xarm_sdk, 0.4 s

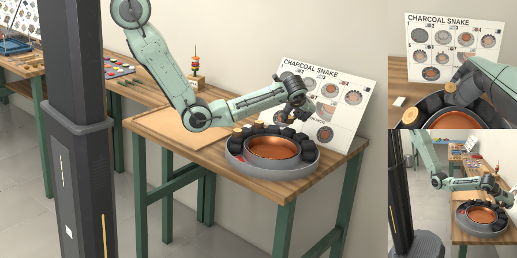R 680 -164 113, 7 49 -87, 99 -15 0, 18, tips 20 30 148, 20 80 150, 8 54 76, -13 52 67. Base. Camera -647 -1196 836, 57 70 -43, 78 -63 3
arm.set_servo_cartesian([679.8, -164.0, 113.3, -180.0, -30.0, 81.4])
arm.set_gripper_position(136)
arm.move_thumb(19.9, 29.8, 148.4)
arm.move_index(20.4, 80.3, 149.9)
arm.move_middle(8.4, 54.3, 76.0)
arm.move_ring(-13.4, 51.7, 67.0)
base.move(0.0, 0.0, 0.0)

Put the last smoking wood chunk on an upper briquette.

arm.set_servo_cartesian([679.9, -166.2, 110.1, -180.0, -29.7, 81.3])
arm.set_gripper_position(27)
arm.move_thumb(21.4, 42.1, 145.6)
arm.move_index(22.2, 68.4, 146.9)
arm.move_middle(8.4, 54.1, 76.3)
arm.move_ring(-13.7, 51.2, 67.8)
